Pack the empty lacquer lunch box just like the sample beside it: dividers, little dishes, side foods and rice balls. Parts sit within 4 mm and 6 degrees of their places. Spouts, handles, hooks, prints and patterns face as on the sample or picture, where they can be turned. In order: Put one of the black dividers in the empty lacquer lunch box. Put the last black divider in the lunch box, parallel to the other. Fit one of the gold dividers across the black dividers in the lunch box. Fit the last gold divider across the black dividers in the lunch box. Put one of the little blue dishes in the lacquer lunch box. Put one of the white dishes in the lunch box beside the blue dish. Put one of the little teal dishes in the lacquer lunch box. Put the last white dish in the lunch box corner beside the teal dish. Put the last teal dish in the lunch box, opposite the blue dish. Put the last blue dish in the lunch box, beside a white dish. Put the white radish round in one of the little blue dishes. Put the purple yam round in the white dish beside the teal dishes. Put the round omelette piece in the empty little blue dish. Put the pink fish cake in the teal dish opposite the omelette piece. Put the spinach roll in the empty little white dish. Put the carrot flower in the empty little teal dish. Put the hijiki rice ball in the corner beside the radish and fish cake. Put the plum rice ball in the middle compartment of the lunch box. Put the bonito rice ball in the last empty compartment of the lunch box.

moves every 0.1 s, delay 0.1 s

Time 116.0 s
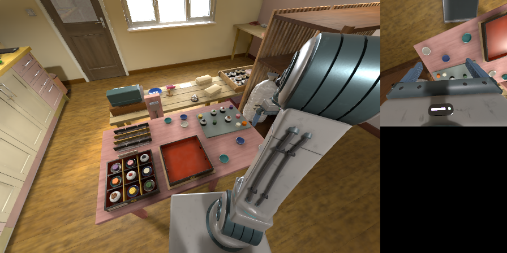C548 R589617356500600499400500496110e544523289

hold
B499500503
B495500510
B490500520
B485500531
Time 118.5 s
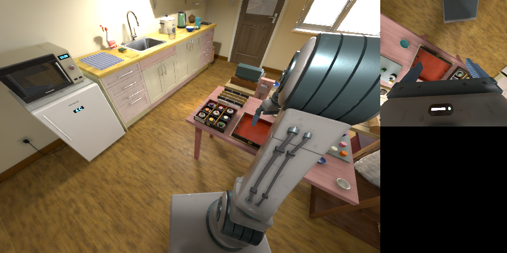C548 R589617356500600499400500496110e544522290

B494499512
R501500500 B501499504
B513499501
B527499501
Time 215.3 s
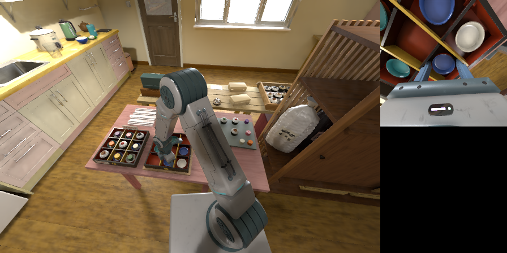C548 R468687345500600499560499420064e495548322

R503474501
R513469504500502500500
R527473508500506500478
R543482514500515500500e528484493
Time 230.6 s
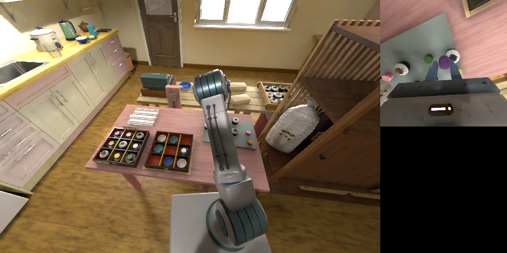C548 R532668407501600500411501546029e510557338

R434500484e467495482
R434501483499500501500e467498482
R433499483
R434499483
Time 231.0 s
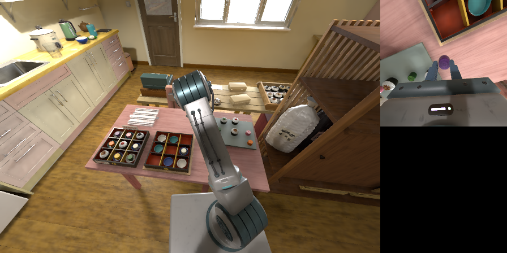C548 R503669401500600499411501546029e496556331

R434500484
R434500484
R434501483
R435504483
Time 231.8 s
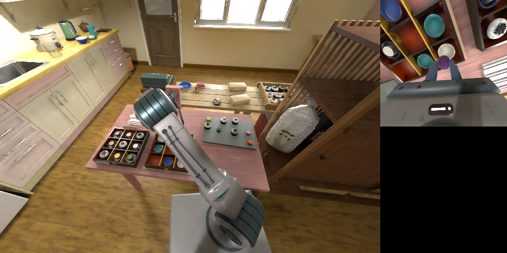C548 R454673389501600499411501546029e475564321

hold
R500500500
hold
hold
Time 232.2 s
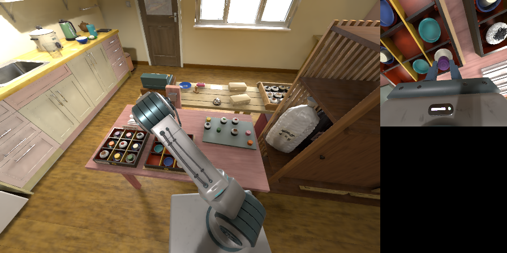C548 R452676389500600499411501546029e474565321

hold
hold
R500512500e495508501
R500523499
R500524499
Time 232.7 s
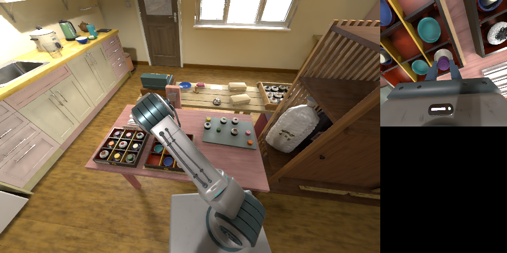C548 R452680388500600499411501546029e472568322

R501516500
R501508500
R500503500500500500506
hold
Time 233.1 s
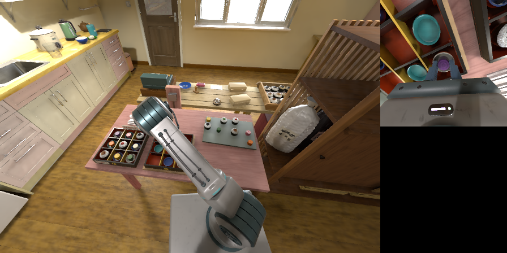C548 R452685388500600499411501546035e472571323

hold
hold
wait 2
R501488500
R504477502500501500507
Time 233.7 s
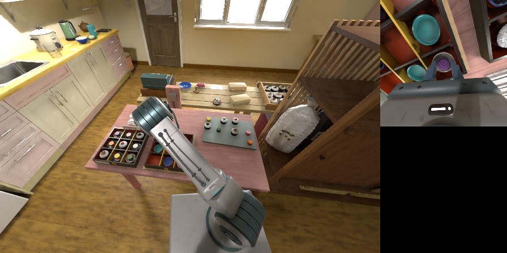C548 R452683388500600499411501546035e472570323

R517473509500506500500
R532478517500513500500
R544486523500524500500
R549494526500535500500
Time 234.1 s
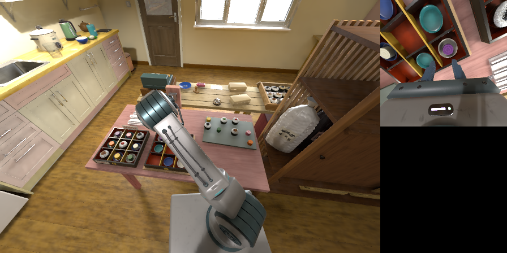C548 R464674394500600499422500563042e478564324

R549499526500540500500
R547500525500542499500
R546500525500542499500e507513516
R546500524500542500500e507515517
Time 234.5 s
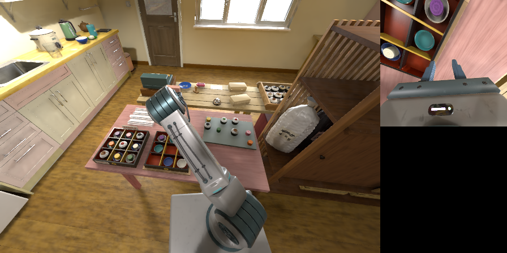C548 R484674405500600499472501596042e482568331

R546500525500542500500e511515519
R547500524500542500500
R547501524500542500500
R546501524500542500500
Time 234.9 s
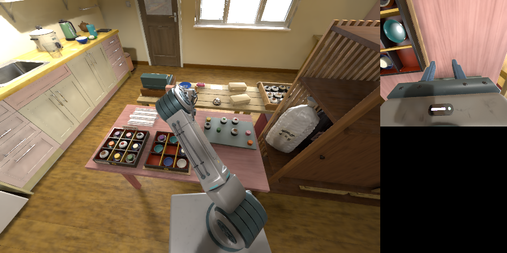C548 R504674415500600499534501594042e488574339

R547500525500542499500
R549500526500540499500
R550501527500532500500
R549502526500522500500
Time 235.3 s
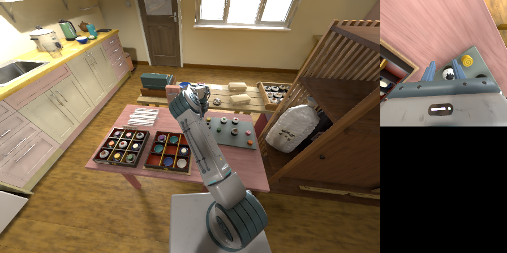C548 R525674426500600499579501562042e499583349

R539504520501511500500
R526506513501504500500e518516512
R512504507
R504502502
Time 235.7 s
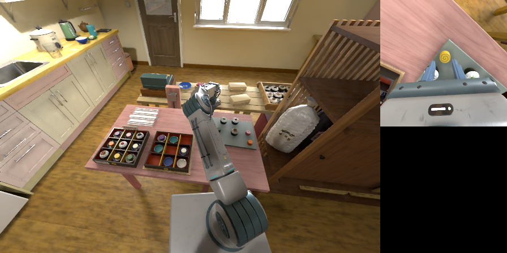C548 R537676432500600499585501553042e508590354

hold
hold
hold
hold
hold
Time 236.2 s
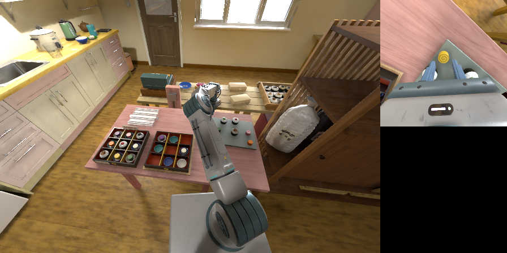C548 R537676432500600499585500553042e507589354

R500508501
R499516501
R500519500
R500515500
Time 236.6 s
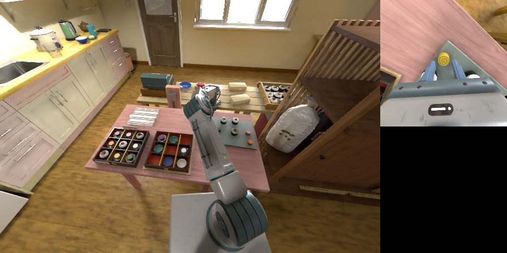C548 R537681432500600499585500553042e508592355

R500512500
R500509500
R500505500
hold
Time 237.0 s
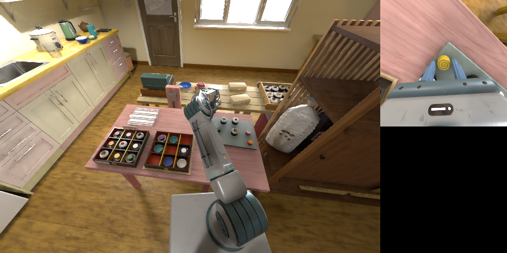C548 R537685432500600499585500553042e508595356

hold
R501500500500500500497
R501500500500500500496
hold
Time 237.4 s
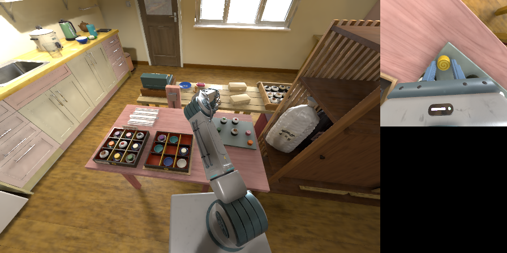C548 R537685432500600499585500553038e508595356

R500499500500500500497
hold
R500500500500500500497
hold
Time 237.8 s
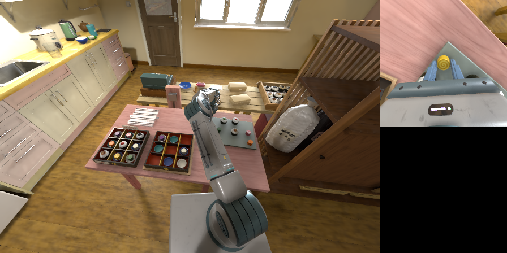C548 R537685432500600499585500553032e508595356

hold
R500500500
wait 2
R500487500
R500473500
R498464498
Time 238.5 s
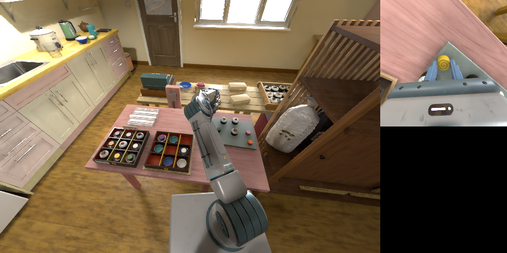C548 R537682432500600499585500553032e508591355

R495466494
R485474481500498500500
R474484467500496500500e467470476
R465492455500492500500
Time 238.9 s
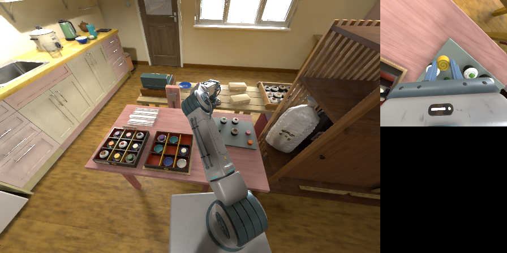C548 R532669427500600500584501555032e500580348

R461497450499488500500
R460499448499484500500
R460500448500483499500
R459500448500483500500
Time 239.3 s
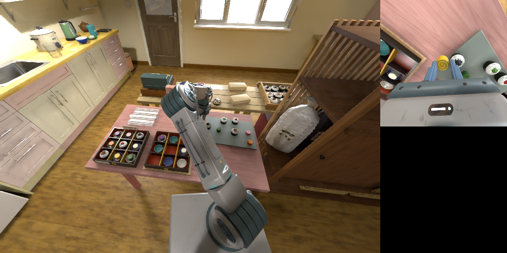C548 R516668406500600500572501569032e486565332

R459499448499482500500
R460499448499482500500
R459500448499482500500e484478459
R459500447499483500500
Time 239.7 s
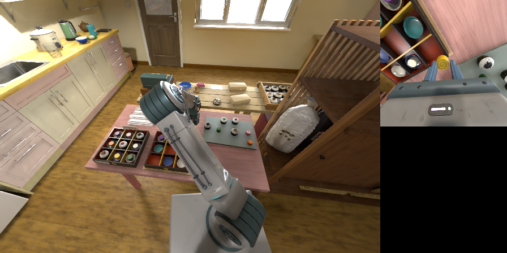C548 R499668384500600500551500586032e479554315

R459500448500483500500
R460499448500483500500
R460500448499484500500
R461504450499488500500
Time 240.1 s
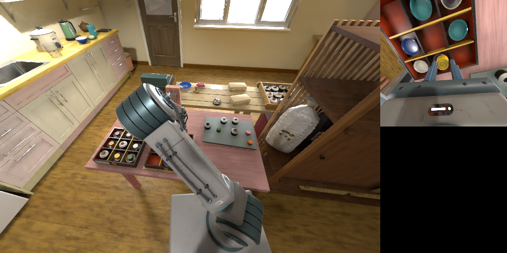C548 R481668362500600500528500596032e476546298

R464509454500492500500
R475515467
R486518481
R495513494
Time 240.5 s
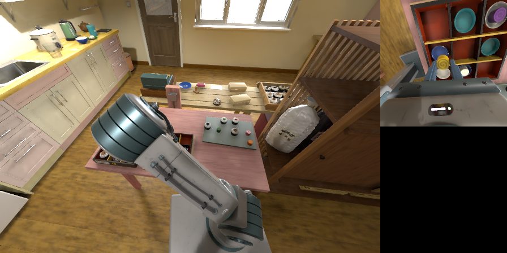C548 R468672346500600500518500598032e472546290

R499505499
hold
hold
hold
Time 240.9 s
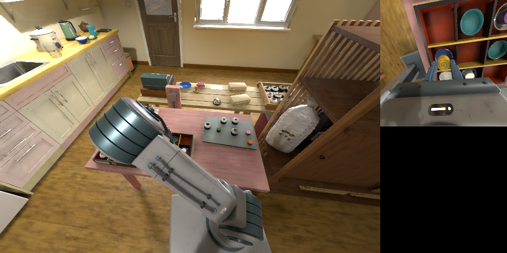C548 R467675345500600499519500598032e472547290

hold
hold
R501513500
R501524499e490515513
R501525500e490515513
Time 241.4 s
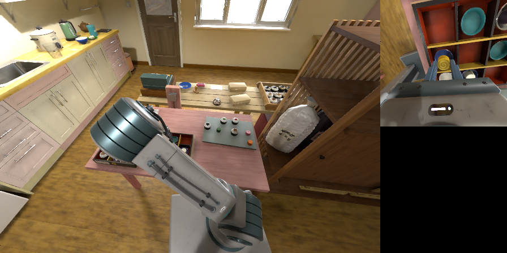C548 R467680344500600499519501598032e469550293

R500518500e494511510
R501509499e498506506
R501503500500500500505e500502502
Re500500501
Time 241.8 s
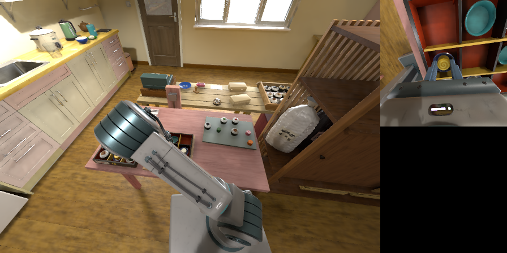C548 R468685344500600499519501598037e468553296

hold
hold
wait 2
R501487500
R506474503500500500505
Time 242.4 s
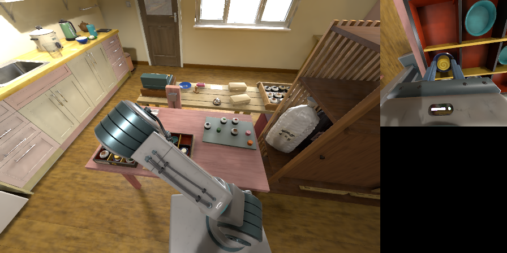C548 R468685344500600499519501598037e469552295

R523472509
R541478517
R555488524
R561495525e525494531
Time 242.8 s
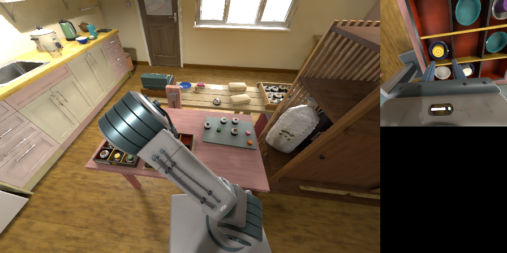C548 R479674349500600499519501598042e478545298

R563499526e525499534
R563500526e526501534
R564500526e528503535
R564500526e528504534
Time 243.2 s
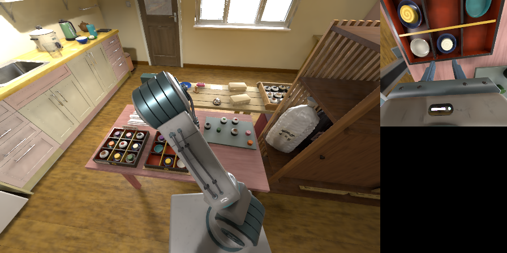C548 R506674360500600499519501598042e489544313

R563500526e529506533
R563501525e530509532
R563500526e531510531
R563500526e532512531
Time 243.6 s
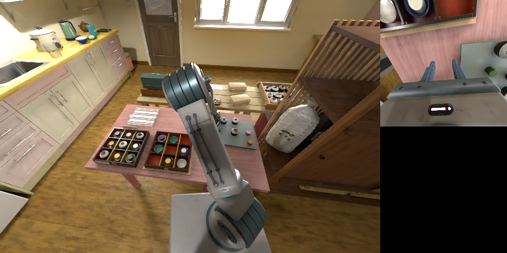C548 R533674370500600499519501598042e503548326

R563500526e533514529
R563500526e534516528
R563500526e535518526
R563500526e537520525
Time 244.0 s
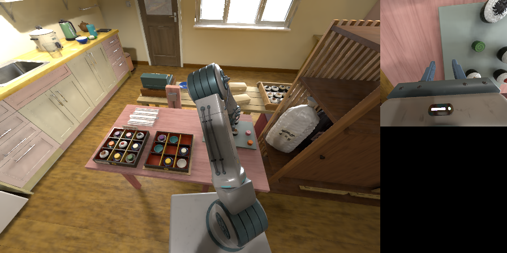C548 R560674381500600499519501598042e517555339

R563500525e538522523
R562500525e539524522
R561503525
R557506523
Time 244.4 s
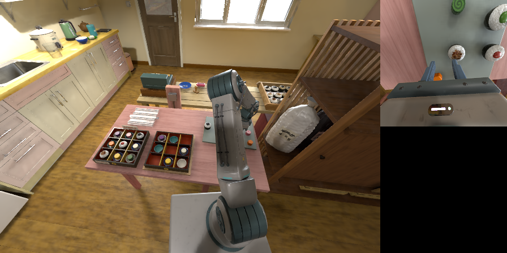C548 R587674392500600498519502598042e534565348

R542513517
R525516510
R510512505
R503504502
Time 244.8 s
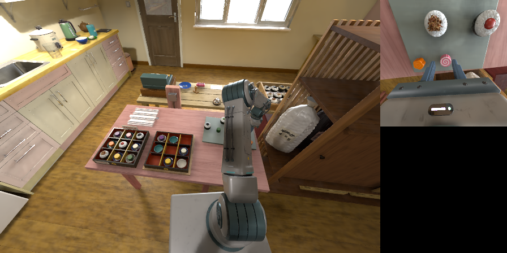C548 R603679398500600498519502598042e545574352

hold
hold
hold
hold
hold
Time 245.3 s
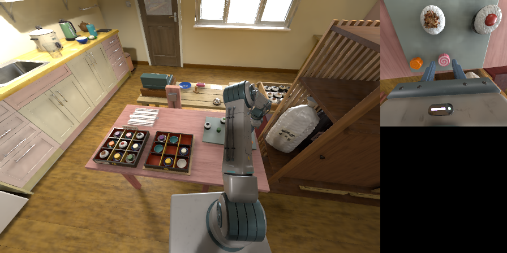C548 R603680398500600499519501598042e545574352

R501506500
R501512500
R501514499
R501511500
hold
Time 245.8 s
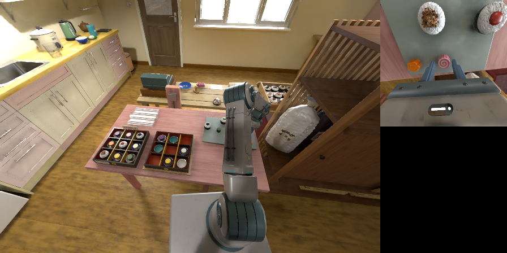C548 R603684398500600499519501598042e546577353

R500502500
hold
R499500500500500500497
R500500500
